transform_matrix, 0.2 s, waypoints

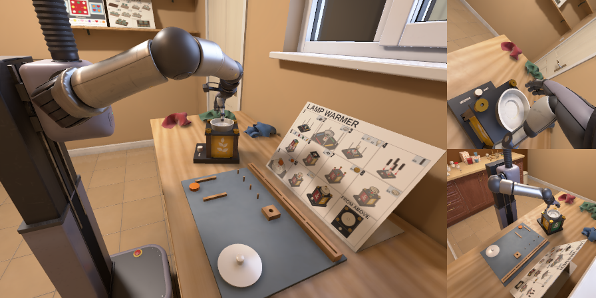R 501 18 200, -5 1 -100, 16 99 0, 81, tips 13 -23 96, 18 101 97, 3 101 99, -11 101 96. Base. Camera 233 -715 458, 33 82 -47, 93 -36 2
matrix: -0.986 0.157 -0.050 0.501 0.157 0.988 0.011 0.018 0.051 0.003 -0.999 0.200; gripper: 0.081; thumb: 0.013 -0.023 0.096; index: 0.018 0.101 0.097; middle: 0.003 0.101 0.099; ring: -0.011 0.101 0.096
base: 0.000 0.000 0.000

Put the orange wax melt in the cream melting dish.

matrix: -0.998 -0.060 -0.035 0.457 -0.060 0.998 -0.005 -0.040 0.035 -0.002 -0.999 0.185; ring: -0.011 0.102 0.095
